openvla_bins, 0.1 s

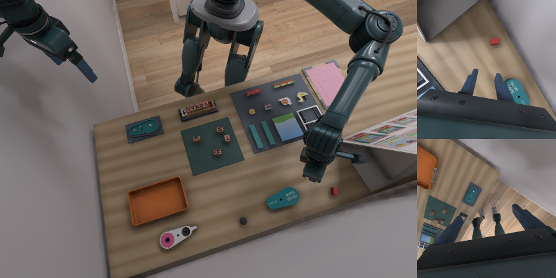R -345 -183 547, 4 36 93, -87 -45 22, 110. L 331 102 658, 32 48 82, -49 82 -29, 38. Base. Camera 1532, -4 -36 -93

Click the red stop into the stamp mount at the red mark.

128 128 128 128 128 128 255 140 136 125 126 123 107 88 128 128 128
